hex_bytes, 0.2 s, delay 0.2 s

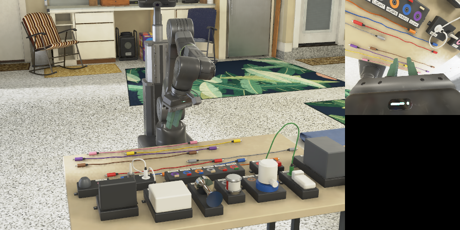R -6 530 1598, -22 95 21, -72 -1 -70, 24. Base. Camera 710, 0 30 96, 100 1 0

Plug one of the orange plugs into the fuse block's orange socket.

8E688182769B6AD553C91800800800
